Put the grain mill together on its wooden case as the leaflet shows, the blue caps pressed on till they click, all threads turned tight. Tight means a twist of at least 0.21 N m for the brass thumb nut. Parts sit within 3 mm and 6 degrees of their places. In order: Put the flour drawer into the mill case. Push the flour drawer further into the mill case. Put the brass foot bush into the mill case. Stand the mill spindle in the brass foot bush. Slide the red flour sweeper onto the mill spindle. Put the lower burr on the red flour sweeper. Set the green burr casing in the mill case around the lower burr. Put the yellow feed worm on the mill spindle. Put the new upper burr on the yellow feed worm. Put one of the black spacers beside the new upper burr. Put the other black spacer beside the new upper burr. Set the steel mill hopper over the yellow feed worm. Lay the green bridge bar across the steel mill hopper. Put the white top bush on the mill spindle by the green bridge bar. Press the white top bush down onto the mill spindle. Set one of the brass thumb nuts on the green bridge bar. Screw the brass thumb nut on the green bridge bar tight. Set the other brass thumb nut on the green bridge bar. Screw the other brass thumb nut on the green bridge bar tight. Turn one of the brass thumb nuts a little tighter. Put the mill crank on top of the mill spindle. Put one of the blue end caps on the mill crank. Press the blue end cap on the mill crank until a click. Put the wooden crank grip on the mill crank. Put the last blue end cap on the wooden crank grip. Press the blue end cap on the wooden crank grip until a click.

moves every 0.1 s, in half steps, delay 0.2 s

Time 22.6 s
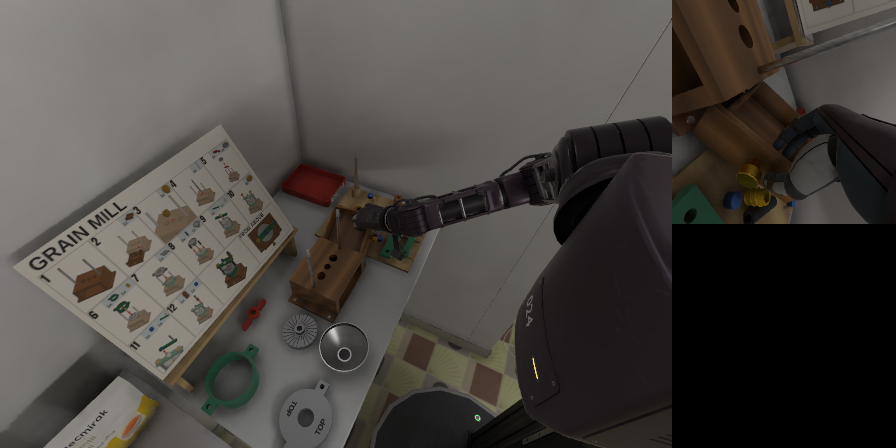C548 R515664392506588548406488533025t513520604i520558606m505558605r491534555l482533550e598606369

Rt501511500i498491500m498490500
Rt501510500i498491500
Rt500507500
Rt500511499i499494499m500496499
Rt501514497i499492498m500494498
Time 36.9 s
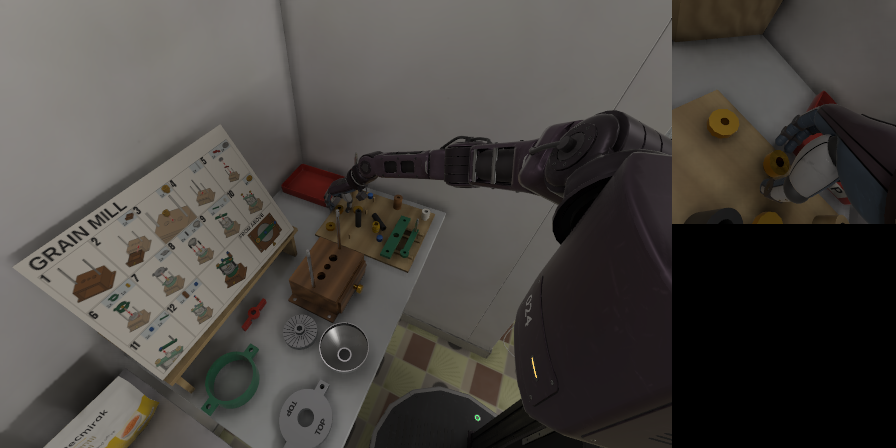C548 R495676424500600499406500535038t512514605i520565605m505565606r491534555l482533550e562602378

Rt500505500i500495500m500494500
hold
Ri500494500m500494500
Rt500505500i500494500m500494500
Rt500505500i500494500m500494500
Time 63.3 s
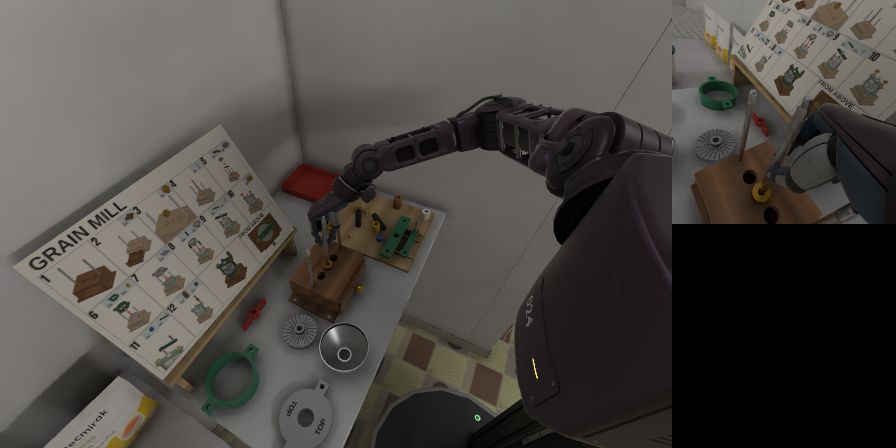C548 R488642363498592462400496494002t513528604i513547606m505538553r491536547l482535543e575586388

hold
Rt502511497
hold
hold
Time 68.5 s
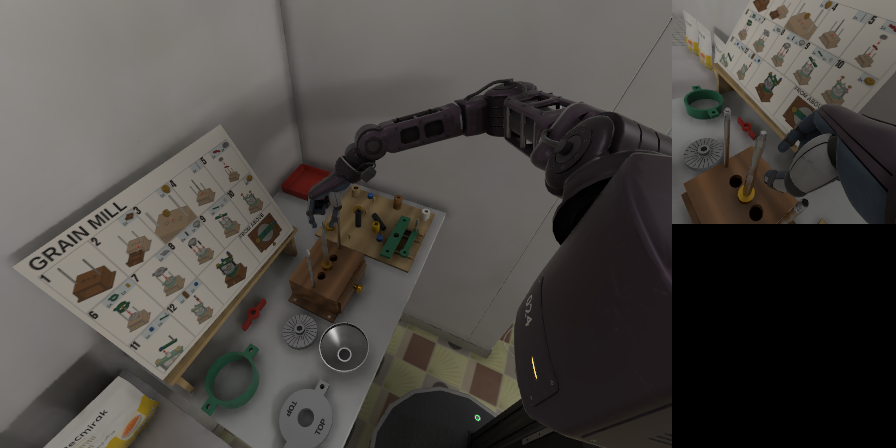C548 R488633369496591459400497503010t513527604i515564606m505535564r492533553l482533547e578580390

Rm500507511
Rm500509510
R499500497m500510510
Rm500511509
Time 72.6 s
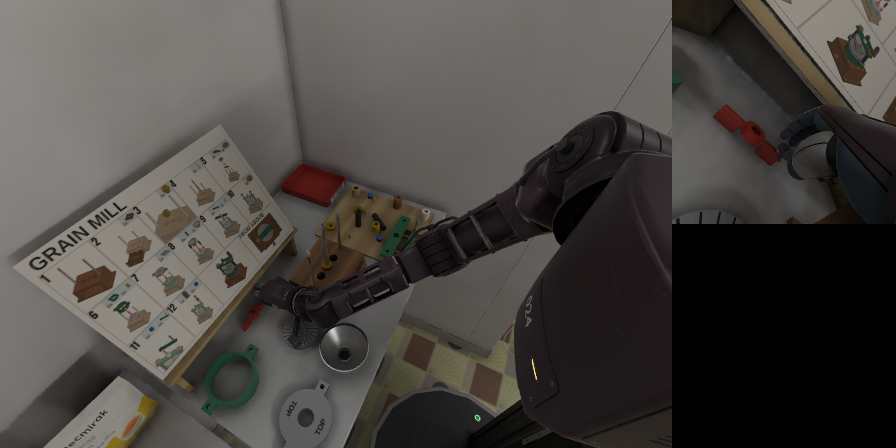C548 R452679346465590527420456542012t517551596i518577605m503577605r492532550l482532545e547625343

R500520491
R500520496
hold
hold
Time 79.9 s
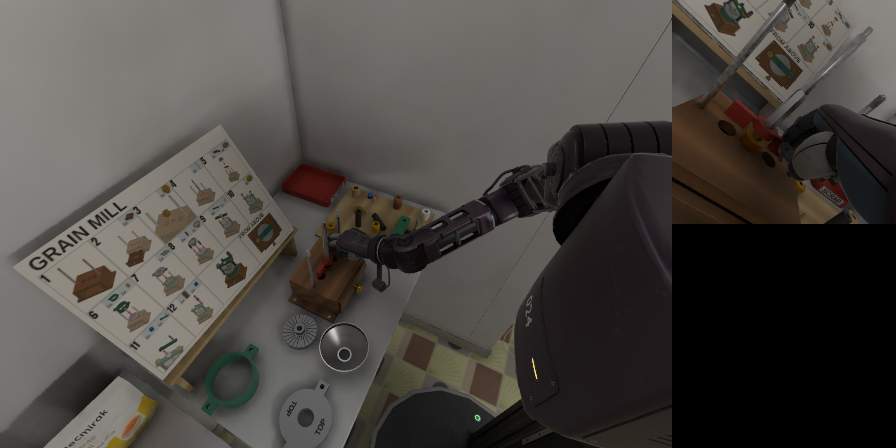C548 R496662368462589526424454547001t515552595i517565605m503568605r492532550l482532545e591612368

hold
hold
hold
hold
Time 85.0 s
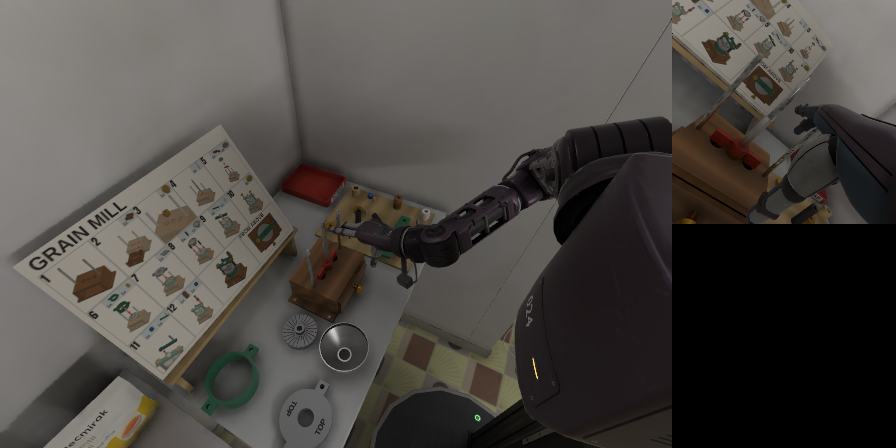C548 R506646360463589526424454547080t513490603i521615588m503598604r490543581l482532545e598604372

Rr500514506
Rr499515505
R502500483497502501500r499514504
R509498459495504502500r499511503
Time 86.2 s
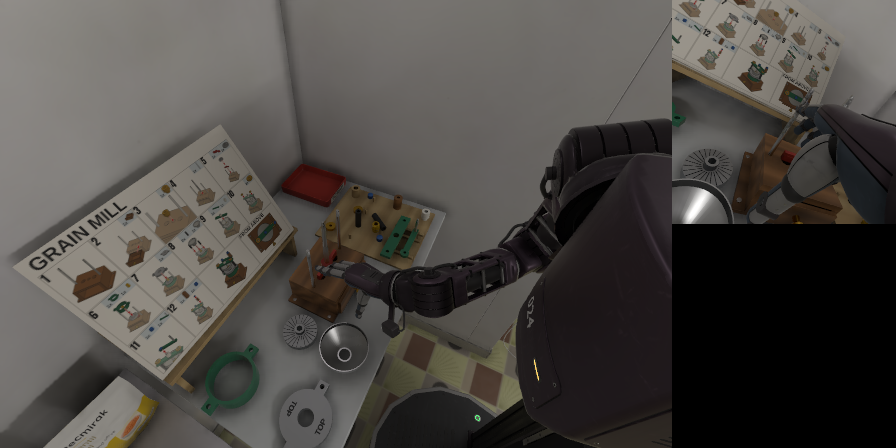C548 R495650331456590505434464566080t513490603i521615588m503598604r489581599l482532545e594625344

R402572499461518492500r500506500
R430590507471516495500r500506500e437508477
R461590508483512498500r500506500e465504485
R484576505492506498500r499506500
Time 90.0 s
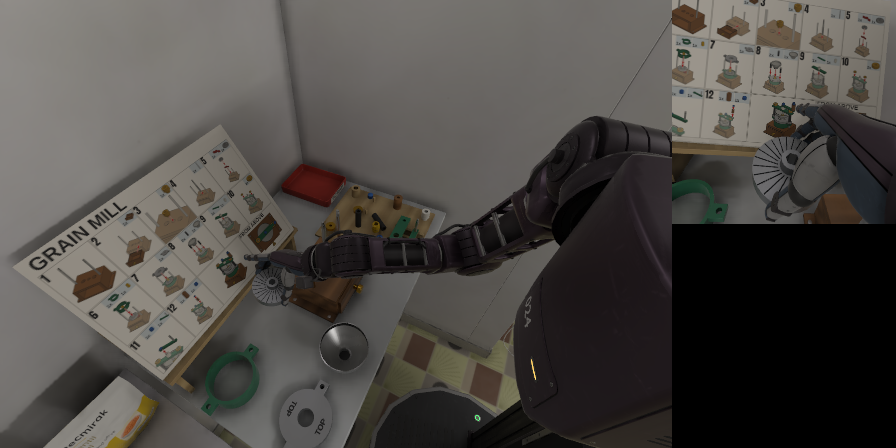C548 R461635333447580470435485574080t499500604i521616587m503586606r487585602l482532545e561627347

R565412577503506486500e523414620
R584428571507510483500e548374641
R598464563510514482500e575364626
R604496555511518481500e588368598
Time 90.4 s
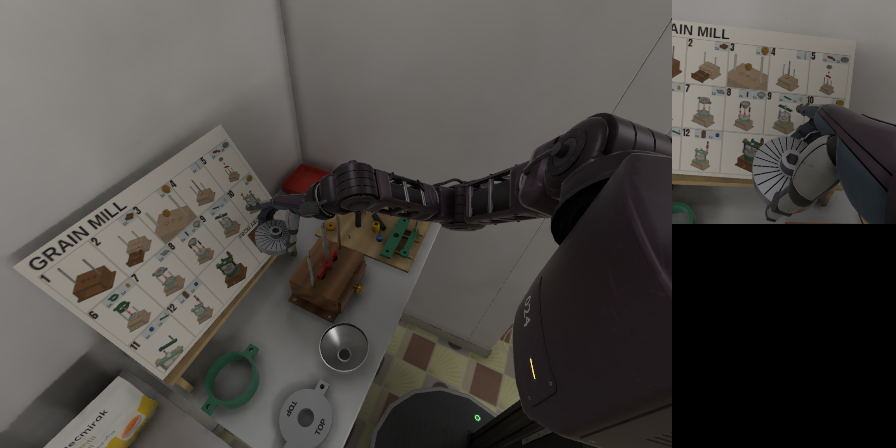C548 R467615349452581467433490574080t499500603i521616587m503586606r487585602l482532545e560615366

R580530537509514484500e574406557
R545546518e545442527
R513542505502502496500e520478509
Re507492504
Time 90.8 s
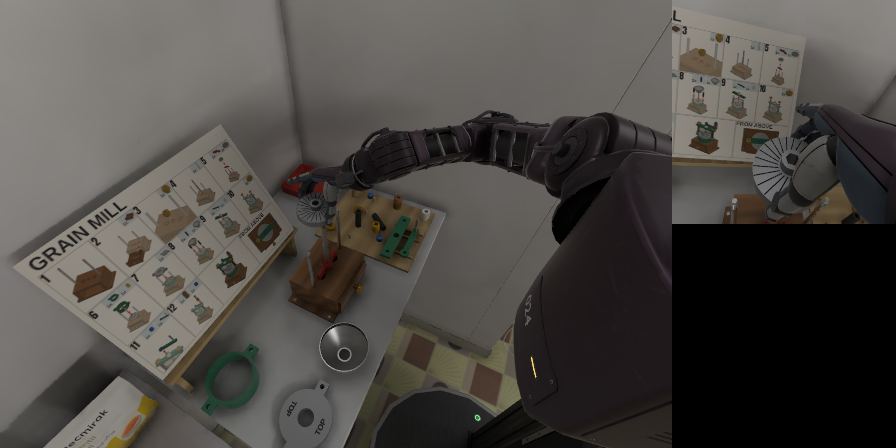C548 R486612360459588477440492579080t499500603i521616587m503586606r487585602l482532545e575591386

hold
hold
hold
hold
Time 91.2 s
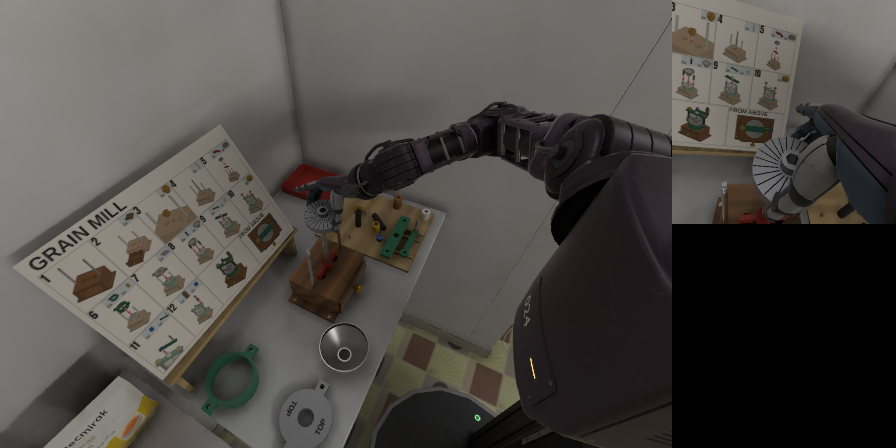C548 R487618361460589478440493580080t499500603i521616587m503586606r487585602l482532545e577589387

R500498496500506500500
R500498496497510501500
R498500495494516503500
R498500495491518504500e493508496
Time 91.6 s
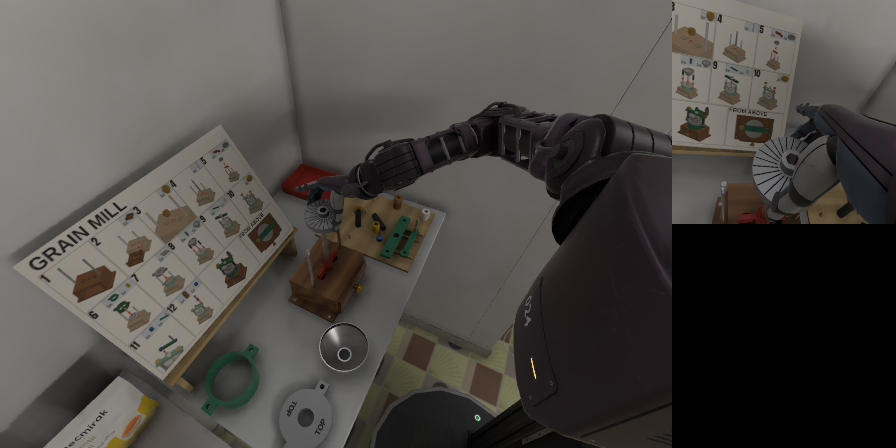C548 R487618361459589478441493581080t499500603i521616587m503586606r487585602l482532545e577590387

R498502495492516502500e491500500
R500504496495512502500e494492503
R500516496e498492504
R501528498e504496502
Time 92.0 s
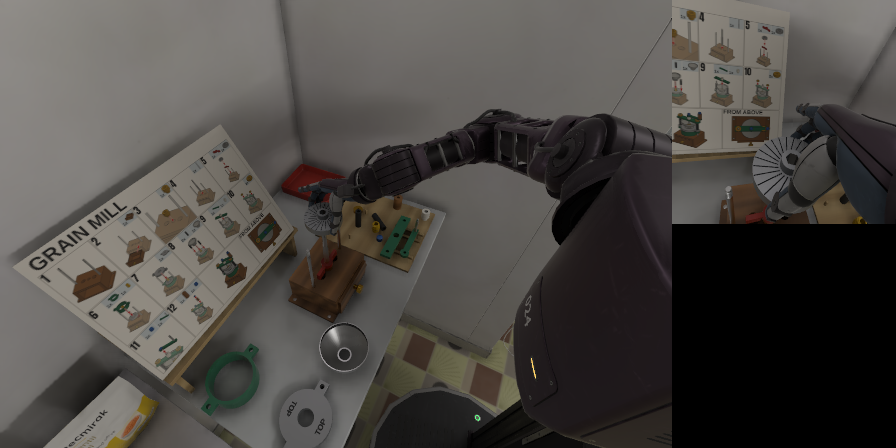C548 R487619361456587478449496586080t499500603i521616587m503586606r487585602l482532545e575592385

R501538498e508506498
R501546498500500500500e511514492
R499556497e509522487
R500564500e510524485
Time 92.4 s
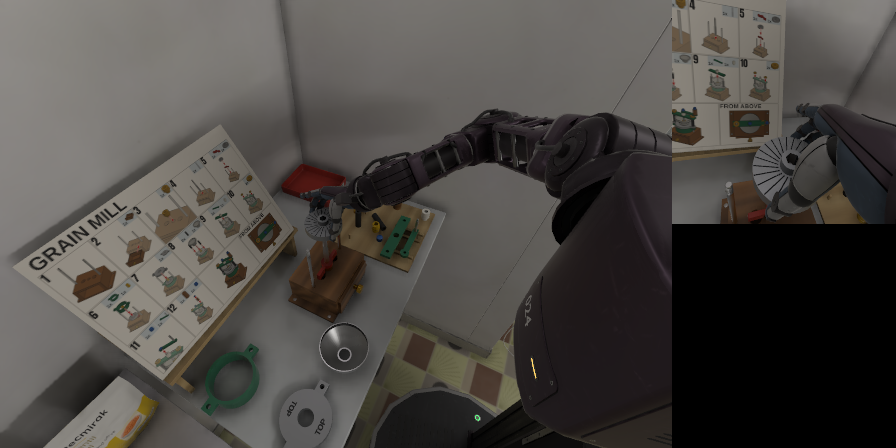C548 R486623360454586478453497588080t499500603i521616587m503586606r487585602l482532545e575592385

R500556500e509520487
R501538498e506514489
R501524498e505514491
R501520498e506516489
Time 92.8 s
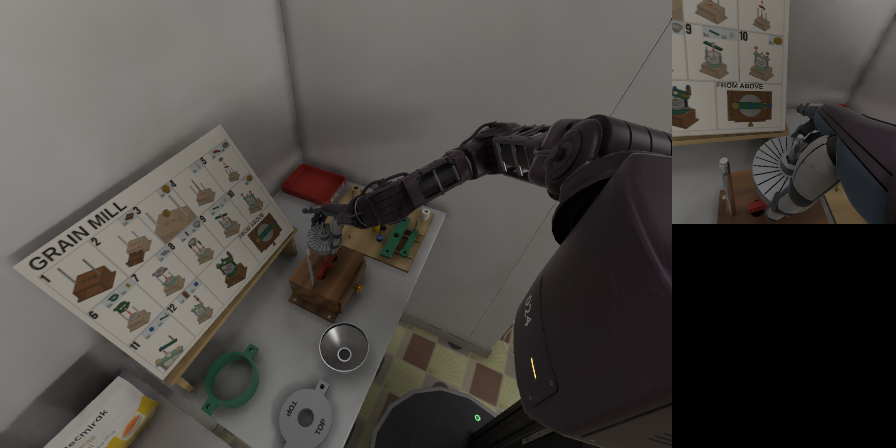C548 R486635361454586478453497588080t499500603i521616587m503586606r487585602l482532545e577597382

R501528498e507518488
R501534498500502500500e505518487
R501546498e502520483
R501548498e502520483
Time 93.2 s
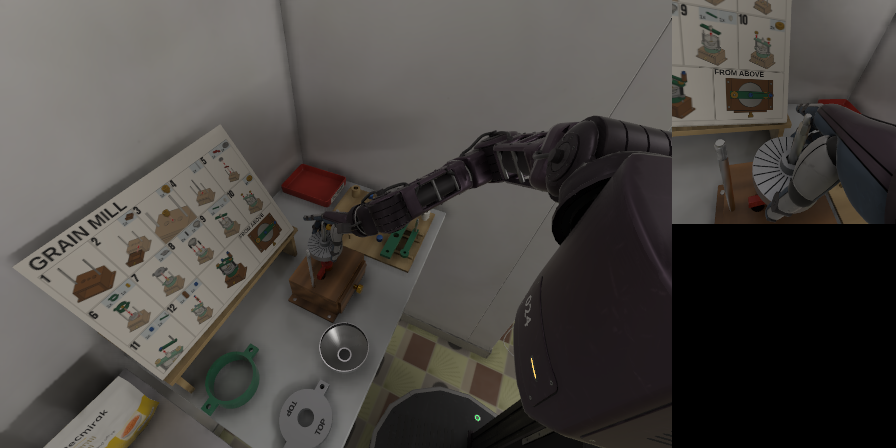C548 R486642361454586478453497588080t499500603i521616587m503586606r487585602l482532545e578601380

R501542498502502501500e501518485
R502530496e500512491
R501520498
R501514498501500498500
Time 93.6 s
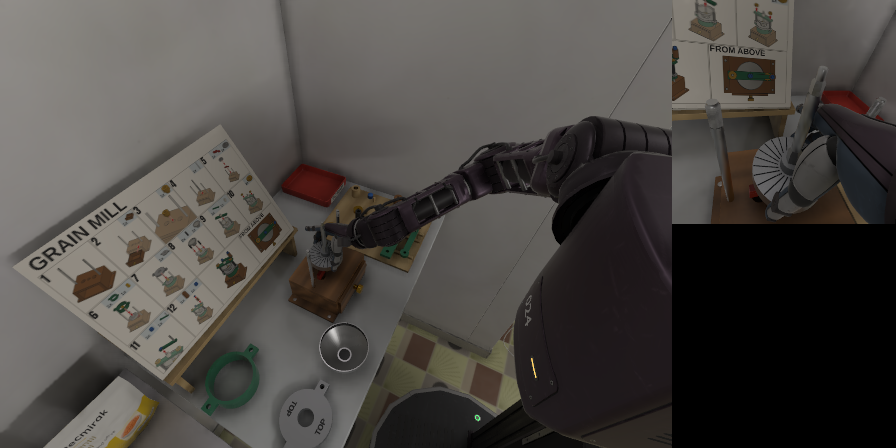C548 R486652361454586479454497589080t499500603i521616587m503586606r487585602l482532545e578605377

R501508498
hold
hold
Rt514505503m500507500r500504500
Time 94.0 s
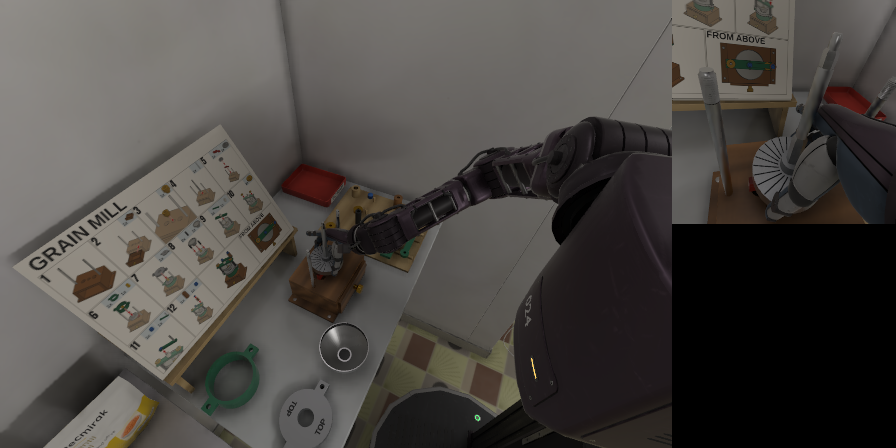C548 R486655361454586479454497589080t499500603i521616587m503586606r488585602l482532545e578606376

Rt520487499m500518496r498516495
Rt519484497m500520494r497519493
R499502497t517483494m500520492r497519491
Rt501492497r500513492
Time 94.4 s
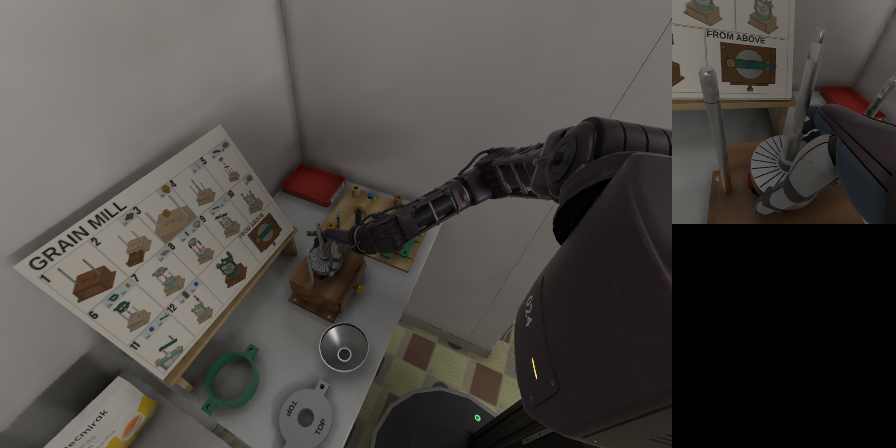C548 R486655361454586479454497589080t513495605i521616587m503597605r487595600l482532545e578606376

Rt494499499m500504498r501505497
Rt491501501m501499501r502501500
Rt494501500r502499501
Rr501499501
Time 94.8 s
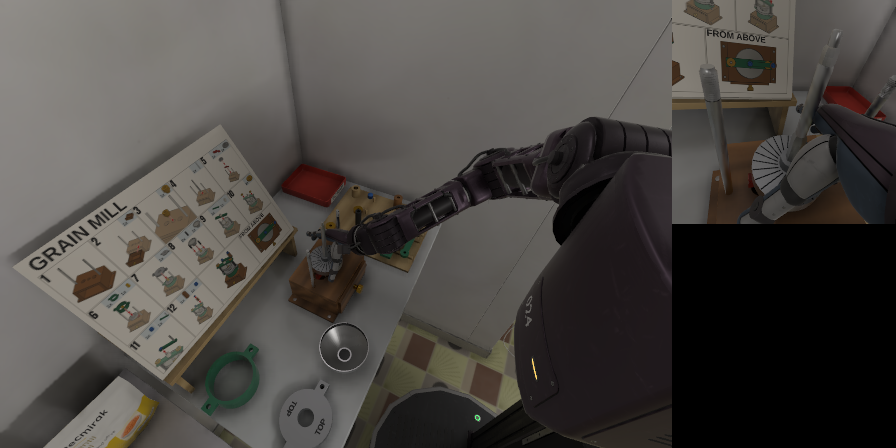C548 R486656361454586479454497589080t517484601i521616587m503611599r486610592l482532545e578606375

Rt499500500m500499500
hold
hold
R509490491
R520480484
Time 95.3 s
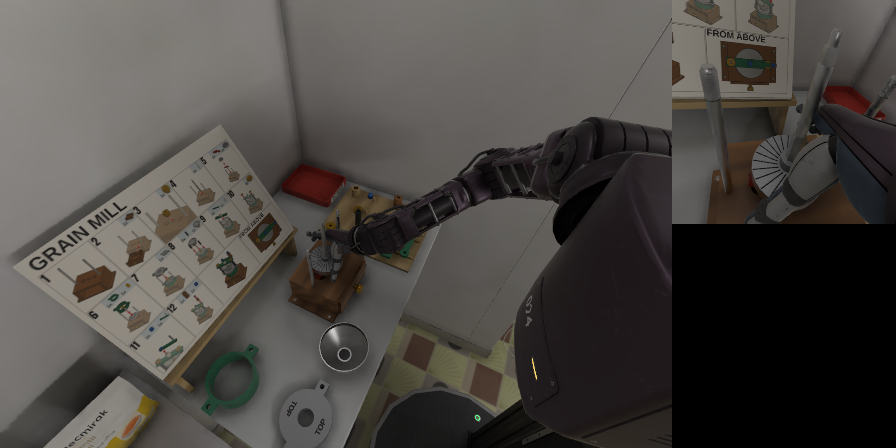C548 R486656361454586479454497589080t513484601i521616587m504609600r487609593l482532545e578606375

R524478481
R520482484
R511488488
hold
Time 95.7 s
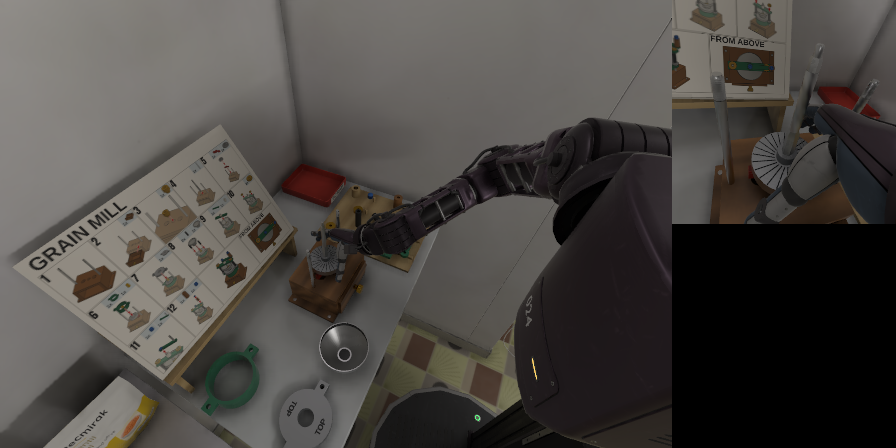C548 R490653358454586479454497589080t513484601i521616587m504609600r487609594l482532545e580605376

hold
hold
Re494488511
Re482470524
Re472456535
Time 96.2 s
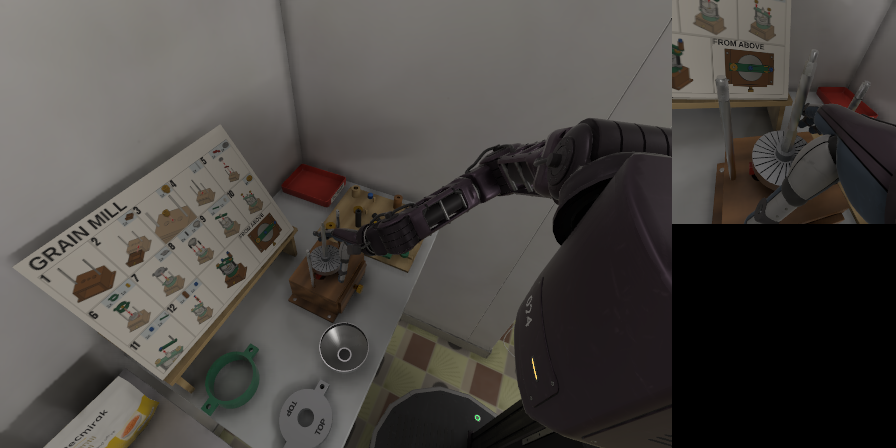C548 R491652357454586479454497589080t513484601i521616587m504609600r487609594l482532545e581605376

Re467454535
Re467456532
Re468460526
Re469460524
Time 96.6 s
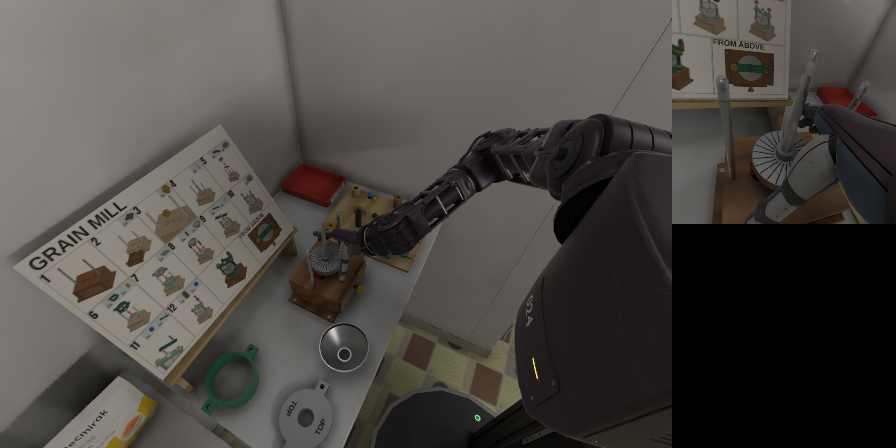C548 R491652357454586479454497589080t513484601i521616587m504609600r487609594l482532545e576598382

Re469462519
Re468464517
Re469466515
Re467466514
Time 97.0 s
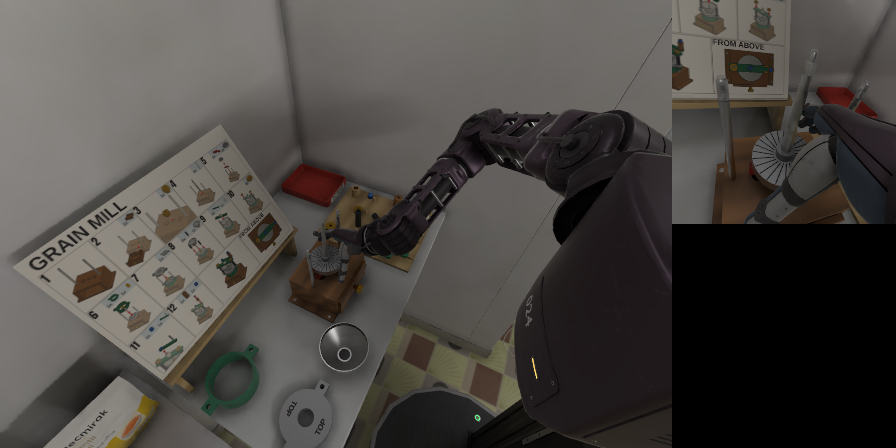C548 R491652357454586479454497589080t513484601i521616587m504609600r487609594l482532545e570591386

Re468466512
Re467466509
Re467468507
R501500498500500500500
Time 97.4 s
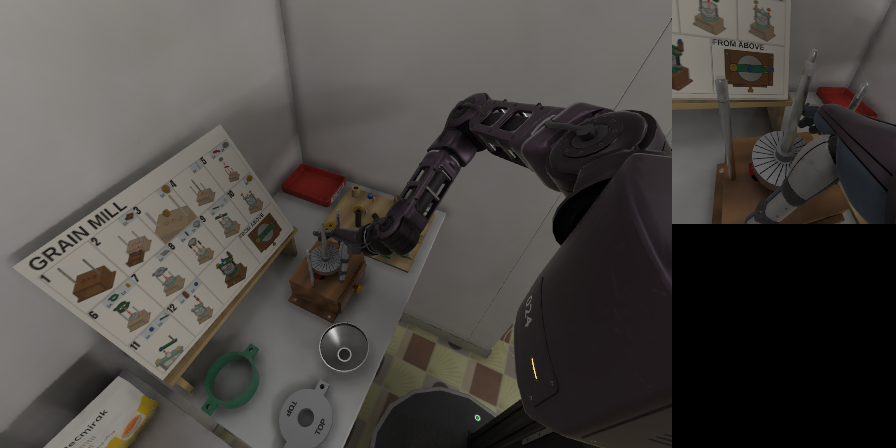C548 R491651357454586479454497589080t513484601i521616587m503609600r487609594l482532545e563584388

hold
hold
hold
R486472501
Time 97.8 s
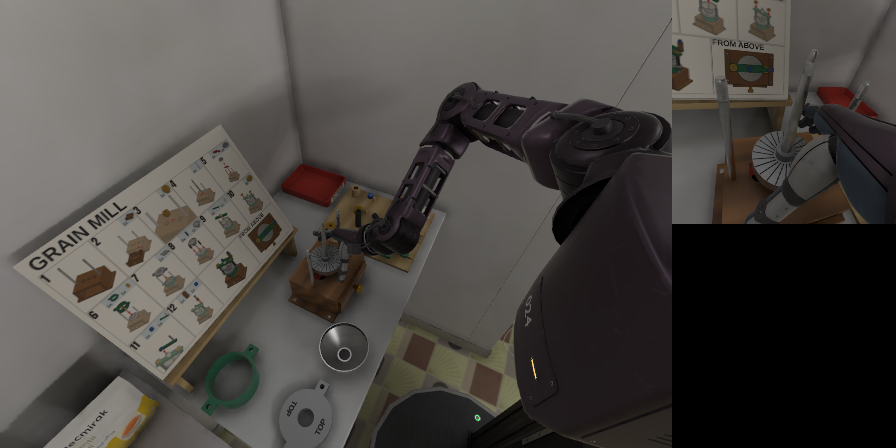C548 R491652357454586479454497589080t513484601i521616587m503609600r487609594l482532545e559581389

R470442504e495468509
R452408508e491450513
R444392510502498501500
R437378511504496502500
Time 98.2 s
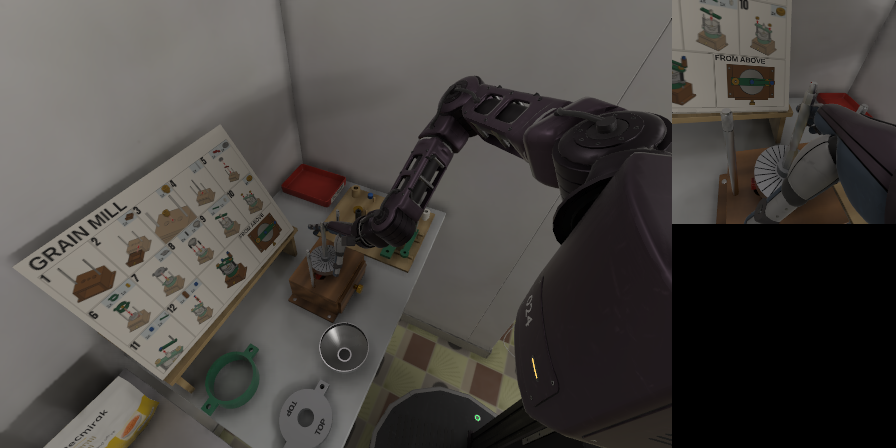C548 R487644358454586479454497589080t513484601i521616587m503609600r487609594l482532545e559578390

R435374510505496503500
R434374507507496504500
R435376506509494505500e471452498
R434374505511492506500e466448495
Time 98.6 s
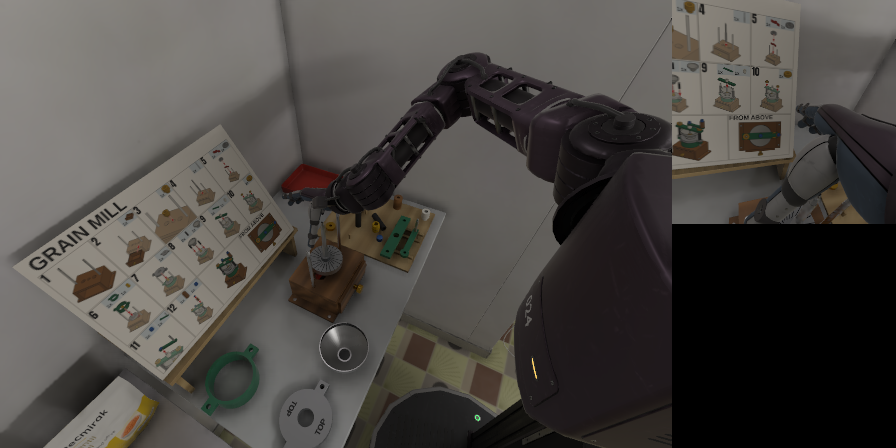C548 R475621361453586480453494588080t513484601i521616587m503609600r487609594l482532545e556568392

R435374503512492507500e466446495
R434376500512490507500
R433376497514490508500
R432376495516488509500
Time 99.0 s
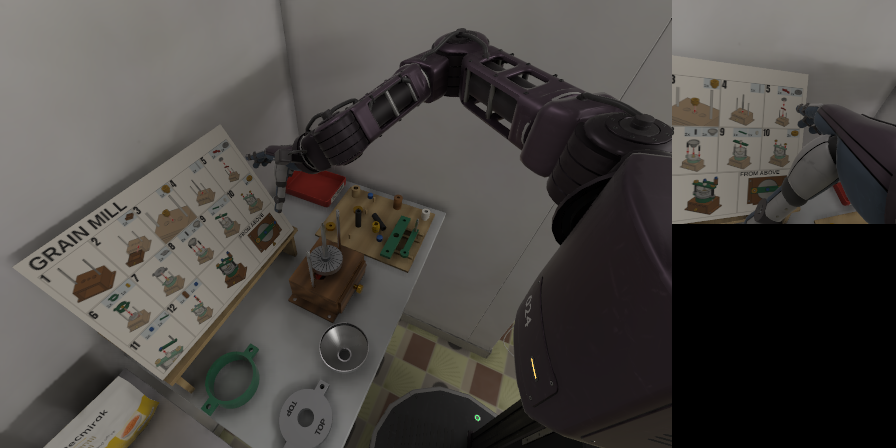C548 R462596362451586484448486585080t513484601i521616587m503609600r487609594l482532545e550558391

R432376490518488510500
R433378486519486511500e456450476
R431382480521486512500e453446470
R430386470522486514500e450452466
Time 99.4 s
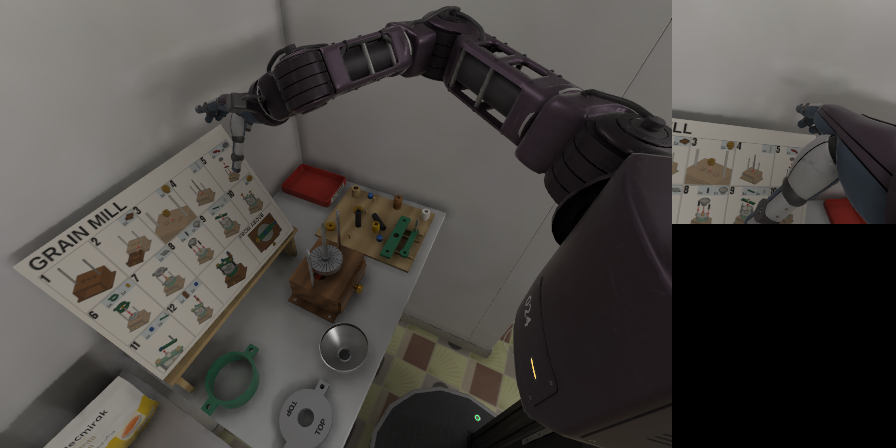C548 R448572361448584489443475578080t513484601i521616587m503609600r487609594l482532545e541550388

R427390458519490515500e443456458
R429412434511498513500e432452442
R433438411501508510500e429434422
R450490391490518506500e435432414
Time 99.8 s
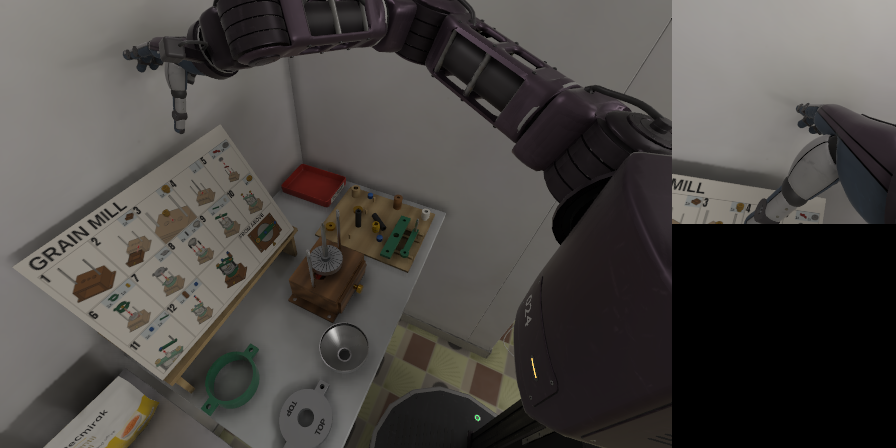C548 R434550356441581495439460569080t513484601i521616587m503609600r487609594l482532545e531540381

R472536384479524500500e443436409
R496576391474526493500e451450414
R510594403476522489500e461460417
R520606413479516488500e468466421
